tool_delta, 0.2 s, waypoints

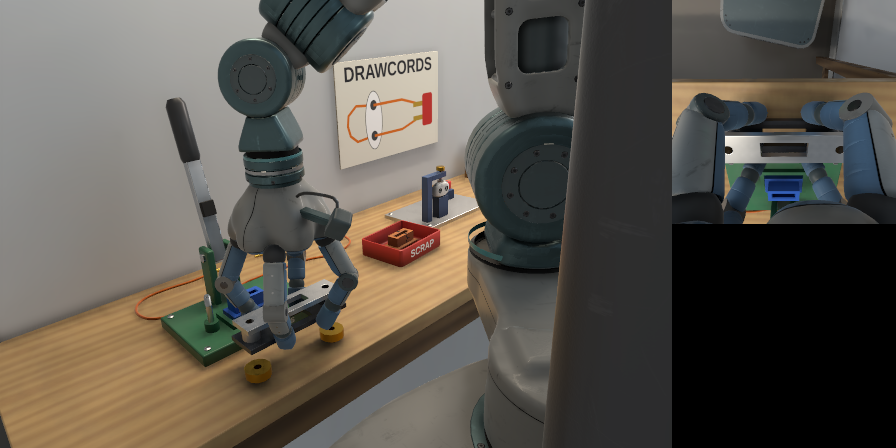R -71 292 493, 0 100 0, -100 0 8, 56, tips 0 -37 157, 37 0 157, 0 38 157, -39 0 157. Camera 1197, -2 35 94, 100 7 0

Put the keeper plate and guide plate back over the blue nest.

R486513474500500500485t500511497i483500494m500482495r518500494
